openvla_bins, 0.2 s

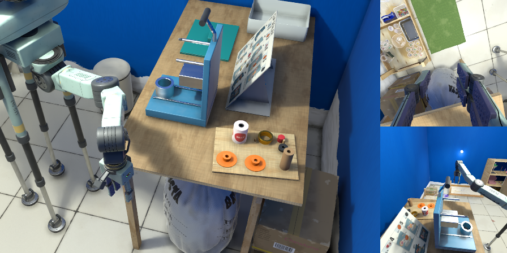R -212 203 1232, -2 69 72, -83 -41 37, 45. Base. Camera 1196, 2 -69 -72

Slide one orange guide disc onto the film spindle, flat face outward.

128 128 128 128 128 128 96 129 120 131
